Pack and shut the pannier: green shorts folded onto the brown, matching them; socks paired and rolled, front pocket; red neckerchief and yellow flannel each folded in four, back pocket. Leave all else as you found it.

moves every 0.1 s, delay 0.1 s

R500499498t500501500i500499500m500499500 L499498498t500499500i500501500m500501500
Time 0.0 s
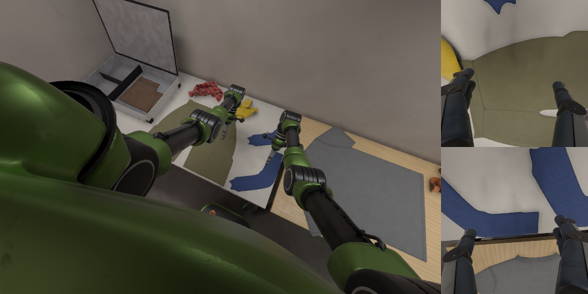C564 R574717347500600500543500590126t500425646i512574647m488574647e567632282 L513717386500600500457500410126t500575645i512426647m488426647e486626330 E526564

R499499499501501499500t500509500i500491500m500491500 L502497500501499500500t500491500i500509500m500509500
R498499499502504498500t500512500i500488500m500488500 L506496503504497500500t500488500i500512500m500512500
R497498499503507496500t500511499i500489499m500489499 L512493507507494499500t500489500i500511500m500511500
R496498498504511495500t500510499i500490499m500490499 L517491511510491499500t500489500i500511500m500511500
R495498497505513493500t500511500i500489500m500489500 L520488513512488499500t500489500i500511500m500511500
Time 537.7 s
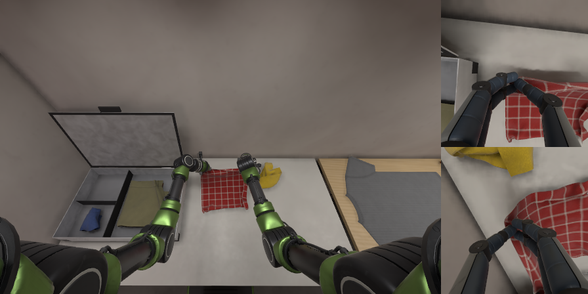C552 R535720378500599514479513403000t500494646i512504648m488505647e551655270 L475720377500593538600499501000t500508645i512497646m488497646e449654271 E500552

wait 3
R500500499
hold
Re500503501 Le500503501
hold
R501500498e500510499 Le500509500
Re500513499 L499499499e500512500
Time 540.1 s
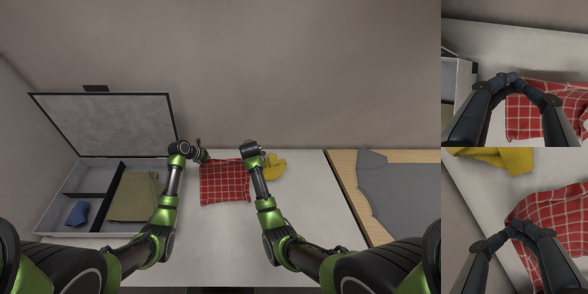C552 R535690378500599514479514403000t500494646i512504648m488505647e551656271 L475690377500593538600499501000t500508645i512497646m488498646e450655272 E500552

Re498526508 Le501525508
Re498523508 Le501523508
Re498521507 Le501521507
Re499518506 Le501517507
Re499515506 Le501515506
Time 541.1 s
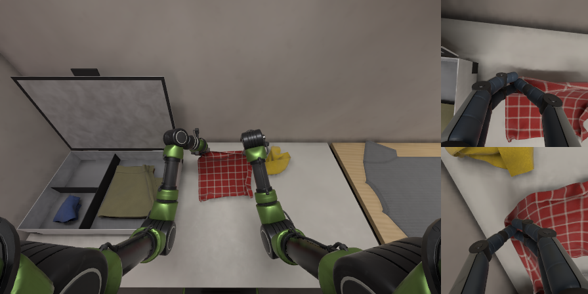C552 R535674378500599514479514403000t500494646i512504648m488505647e550653275 L475674377500593538600499501000t500508645i512497646m488498646e450653275 E500552

hold
hold
R500505502500503500500 L499505502499499501500
R500509506500507501500 L499509505498499502500
R501514511500512501500 L499514511497500502500
R501518514501516502500 L499518515496500502500
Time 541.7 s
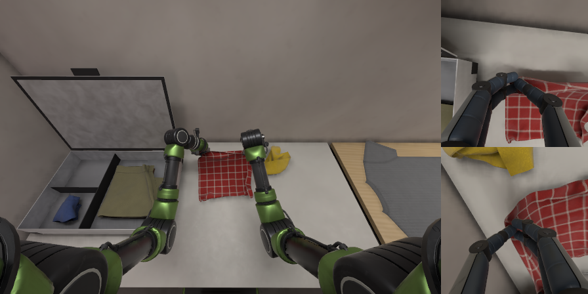C552 R535676380500599514473513405000t500494646i512504648m488505647e549652277 L475676379499593536600501501000t500508645i512497646m488498646e450652277 E500552

R502521517501519502500 L499521518496500503500
R502523518501520503500 L499523518495499503500
R502522518500521503500 L499522518495499504500
R503521517500522503500 L499522518495500503500
R503521516500522502500 L499521517495500503500
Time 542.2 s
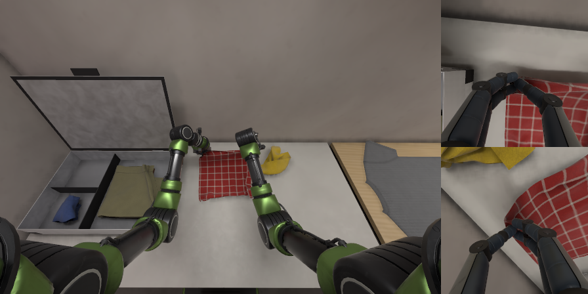C552 R535684387499599514448511415000t500495646i512504648m488505647e547650283 L476685386495595530600505502000t500508645i512497646m488498646e451648285 E500552

R503520516500523502500 L498520516495500503500
R503520515500522502500 L498519515495499503500
R504519514500522502500 L498519514495499503500
R504518513499522502500 L499518513495499503500
R505517512499523502500 L499518512495500504500
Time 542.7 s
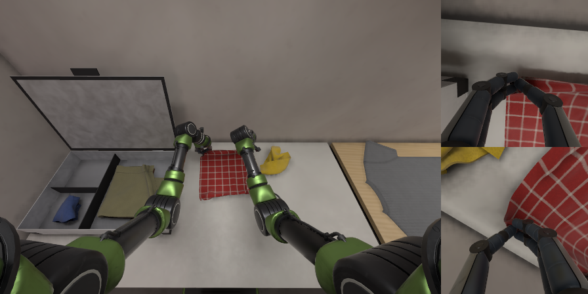C552 R536692393500599513426509433000t500495646i512505648m488505648e545646289 L476692392492597523600507502000t500509645i512497646m488498646e453644292 E500552

R505516510499523502500 L498517511495500503500
R505516508499523502500 L498516509495500503500
R505515507499522502500 L497515508495499502500
R505515506498522502500 L497514506496499502500
R505513505498521501500 L497512505496499502500
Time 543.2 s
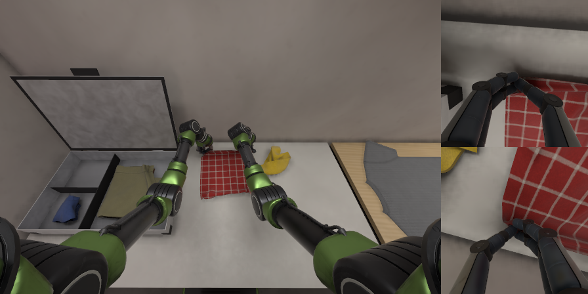C552 R537699398499599511408504461000t500496645i512505648m488506648e542637301 L476699397489598516599511502000t500509646i512498646m488498646e454637302 E500552

R505511504498519501500 L497511503
R504509502499515500500 L497509502497500501500
R504507500499511500500 L496506501498500501500
R504505498499507500500 L496504500
hold
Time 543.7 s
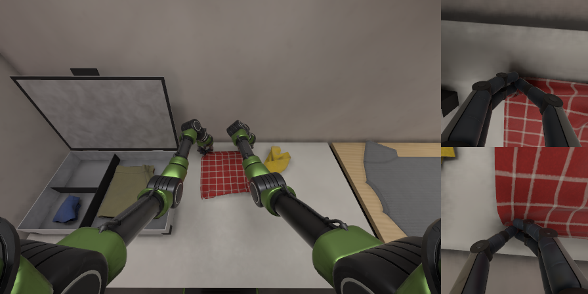C552 R537702399500600509402502480000t500496645i512506648m488506648e541632307 L477702398488599512599512501000t500509646i512498646m488498646e455634306 E500552

hold
hold
R500499499500500500500 L500499499500500500500
hold
hold
hold
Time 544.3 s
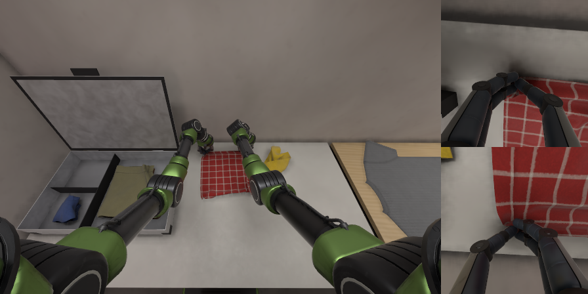C552 R537701400499600509402501482000t500496645i512506648m488506648e541630309 L477702399488599512599511501000t500509646i512498646m488498646e455633306 E500552

L498500498
R500499498 L500499499500500500500
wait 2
L499500498
hold
Rt500510494i500488494m500489494 Lt500487494i500507496m500506496
Rt500499498i500499497m500500497 Lt500498498i500496499m500495499
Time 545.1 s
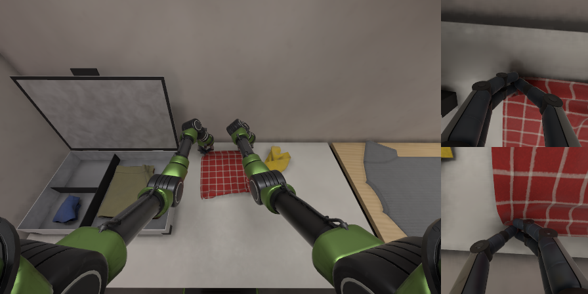C552 R537701400499600509402501482000t500496645i512506648m488506648e541630309 L477702399489599512599511501000t500509645i512497646m488498646e455633306 E500552

Rt500484500i500513499m500514499 Lt500512500i500485500m500485500
Rt500478501i500514499m500518499 Lt500518501i500479501m500479501
Rt500480501i500518500m500518500 Lt500517501i500482501m500481501
Rt500490500i500511500m500510500 Lt500508500m500489500
Rt500497500 Li500496500m500496500
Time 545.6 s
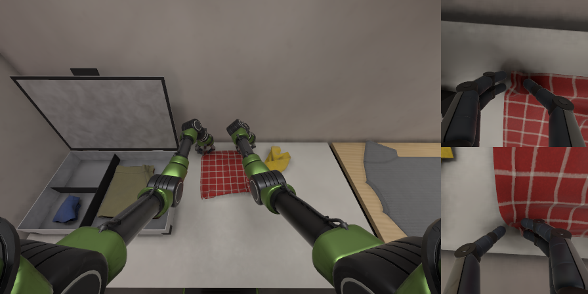C552 R537701400500600509402501482031t500475645i512522646m488523646e541630309 L477702399488599512599511501031t500525646i512477647m488477646e455633306 E500552

R500499499m500501500
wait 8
R500498498
R500498497
hold
hold
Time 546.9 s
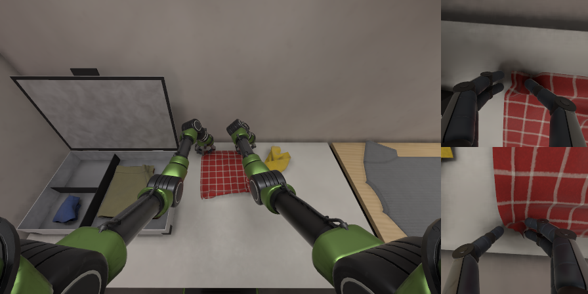C552 R537701400500600509402501482035t500473645i512525646m488525646e541631308 L477702399488599512599511501034t500526645i512475647m488475646e455633306 E500552

hold
hold
L500500499500500501500
hold
L500501499
L500501499
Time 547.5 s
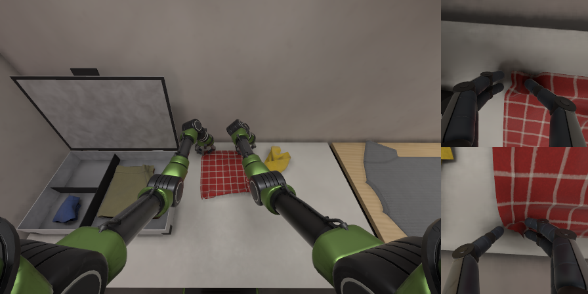C552 R537701399500600509402501482035t500473645i512525646m488525646e541631308 L477702399488599512599512501034t500526645i512475647m488475646e455633306 E500552

L500501499
L500501499
L499501499
L499502499
Lt500501500
hold
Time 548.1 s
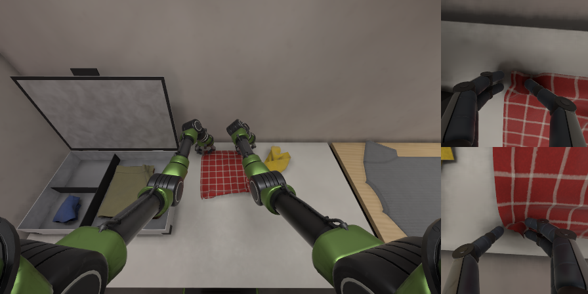C552 R537701400500600509402501482035t500473645i512525646m488525646e541631308 L477703399488599512599512501033t500525645i512475647m488475646e455633307 E500552

hold
R501503499499502500500
R502505498497504500500 Lt500501501
R502506497495505500500
R500504498495505500500
R499503498495505500500 Lt500502501
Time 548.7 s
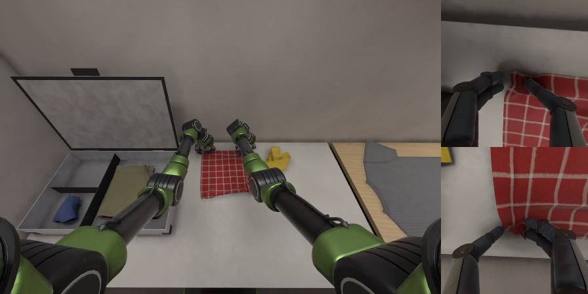C552 R537703399500600506401501485035t500473645i512525646m488525646e540628311 L477703399488599512599512501033t500526645i512475647m488475646e455633307 E500552

R498502498495505500500 L500501498
hold
hold
Ri500501501
Rt500501500m500500501
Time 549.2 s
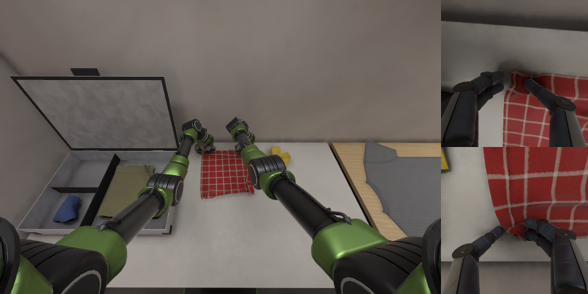C552 R537703399500600500400500491034t500473645i512524646m488525646e539619318 L477703399488599512599512501033t500526646i512475647m488475646e455633307 E500552

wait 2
R502500497 Lt500503500
R504500497i500502501m500501501
R506500497
R508500497m500501500
R509500496i500501500
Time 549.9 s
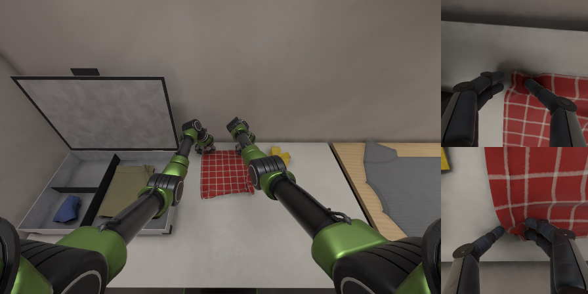C552 R538703399500600500400500491034t500474645i512526647m488525647e540621317 L477703399488599512599512501034t500526645i512475647m488475646e455633307 E500552

R509500497 Lt500502501
R509500497
R508499497
R508499497i500499500
R508499497m500499500 Lt500503501
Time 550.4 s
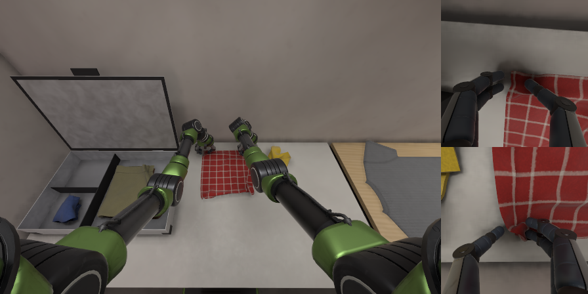C552 R541703399500600500400500491035t500474645i512527647m488526647e541623316 L477703399488599512599512501034t500526645i512475647m488475646e455633307 E500552

R508499498
R508499498i500498500
R508499498i500498499
R508499498500499499500
R508499498
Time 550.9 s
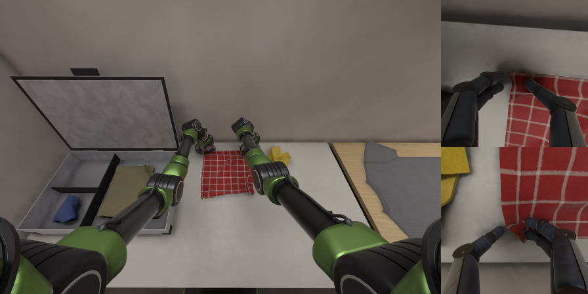C552 R544703398500600500400500490034t500474645i512525647m488525647e543625314 L477703399488599512599512501034t500526645i512475647m488475646e455633307 E500552

R508498498
R508499498500500500500i500501500
R508499498
R508499499
R508499499
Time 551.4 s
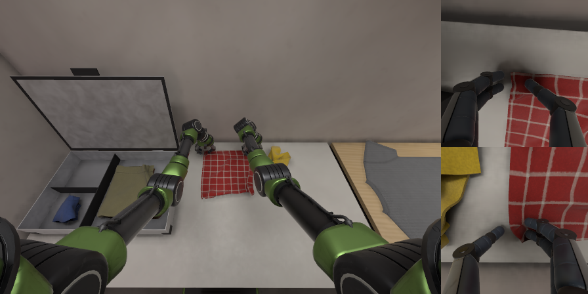C552 R547703398500600500401500490034t500474645i512525646m488525647e545626313 L477703399488599512599512501034t500526646i512475647m488475646e455633307 E500552

R508499498
R508499498
R508499498
R508499498
R508499498
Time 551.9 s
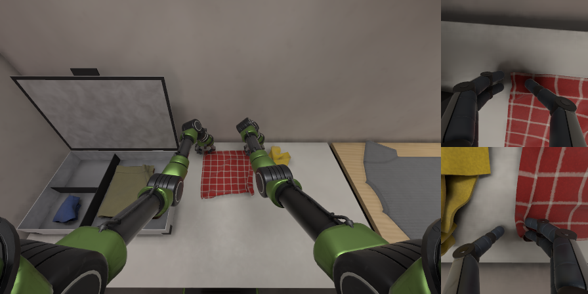C552 R550703398500600500401500490034t500474645i512525646m488525647e546627313 L477703399488599512599512501034t500526646i512475647m488475646e455633307 E500552

R508499498
R508499499
R508499499
R508499499
R507499498
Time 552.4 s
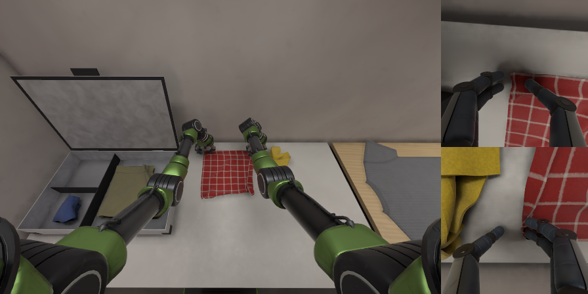C552 R553703398500600500401500490034t500474645i512525646m488525647e547628312 L477703399488599512599512501034t500526646i512475647m488475646e455633307 E500552

R506499498
hold
R503500499m500499499
R501500499
hold
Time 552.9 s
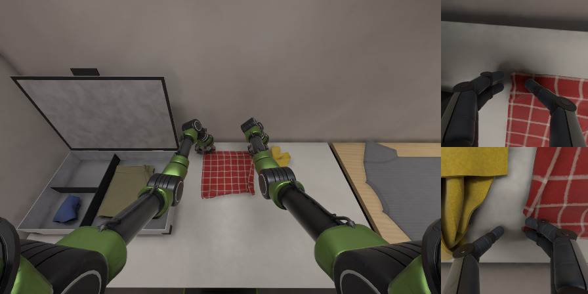C552 R555703398500600500401500490034t500474645i512526646m488525647e548628312 L477703399488599512599512501034t500526646i512475647m488475646e455633307 E500552

hold
hold
R500492498500498500500t500497500i500501501m500502501 L500496498
R499485498500496500500t500489500i500511501m500511501 L500491498
R497478497500493500500t500482500i500518500m500518500 L500485497500500499500
R495475496500490500500i500515500 L500481496t500499500
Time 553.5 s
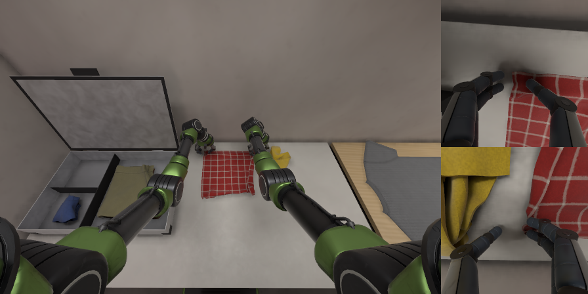C552 R555700397500600500401500486053t500464646i512535647m488534647e548630310 L477701399488599512599512501036t500528646i512475647m488475646e455633306 E500552

R493476494500486500500 L501482492499500498500t500498499
R491480493500483500500 L503485489499500498500
R489484492500481500500 L506488485498500497500
R488486491500480500500 L509490481
R486488490500480500500 L511490478498500498500
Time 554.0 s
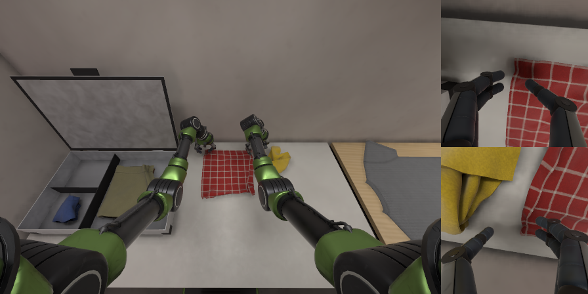C552 R552692396500600500406500467070t500456645i512543647m488543646e548635305 L478695395491599511600509501034t500526645i512475647m488475646e455636303 E500552

R485489488500480500500 L513492474498500498500
R484491487500480500500 L513493472498500497500
R483493486500480501500 L514495471498500497500
R483495486500480501500 L513497472498500497500
R483497485500480500500 L512498472497499498500
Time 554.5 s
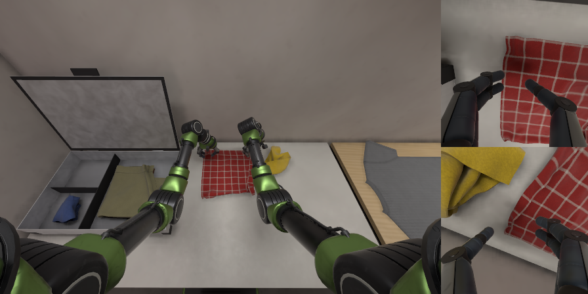C552 R545688391500600500421500439070t500456645i512543647m488543646e547642295 L484692384495600508600505501034t500526645i512475647m488475646e455643294 E500552

R483500483500480500500 L511500471497500498500
R481502480501480500500 L511501469497500498500
R481504477500480500500 L511502467497500498500
R479506475500480500500 L511503465497500499500
R480508475500480500500 L510505466497500499500
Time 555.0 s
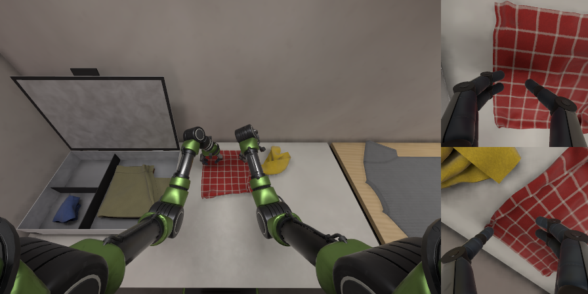C552 R538689384501600500439500421070t500456645i512543647m488543646e547647287 L489693373497600505600503501034t500526645i512475647m488475646e456647287 E500552

R481510476500480501500 L509507469497500499500
R485512479500480501500 L507508475497500498500
R488514483500481501500 L505510481497500498500
R492518488500485500500 L503515487
R495522492500489500500 L502519492
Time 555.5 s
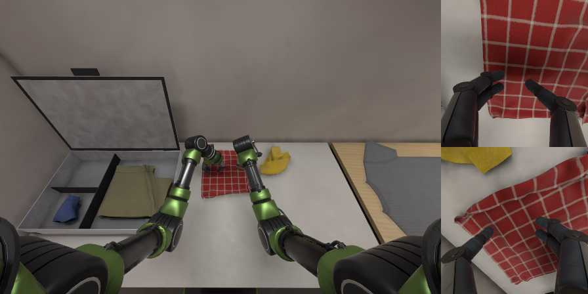C552 R531695375500600500465500406070t500456645i512543647m488543646e548652276 L492697362499600500600501501034t500526645i512475647m488475646e455651278 E500552

R498522496500493500500 L501520496
R499519497 L500517498
R500512498500498500500 L500511499
hold
R500502499
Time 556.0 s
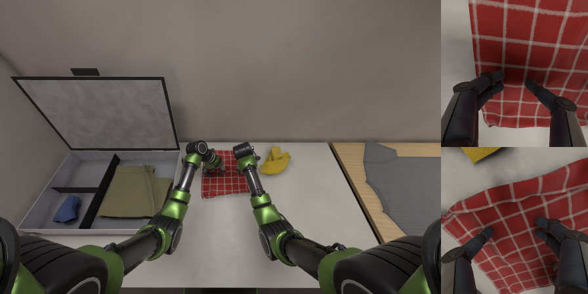C552 R531702374500600500472500404070t500456645i512543647m488543646e549653274 L492703361500600500600500501034t500526645i512475647m488475646e455652277 E500552

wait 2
R500499499
hold
L500500499
L500501499
hold
L499501499
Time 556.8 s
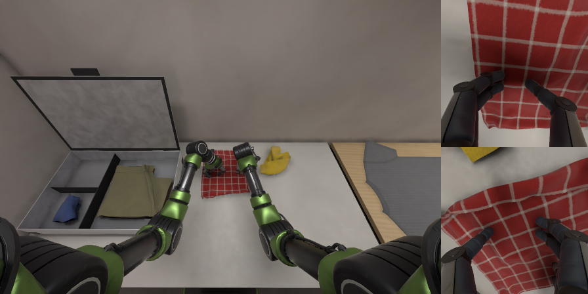C552 R531702374500600500472500404070t500456645i512543647m488543646e549653274 L492703361500600500600500501034t500526645i512475647m488475646e455652277 E500552

L499501499
hold
L500501499
hold
Li500499500
hold
Lt500499501
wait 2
R502500500
R504501500
R505502500
R505502500501500501500 Lt500501500
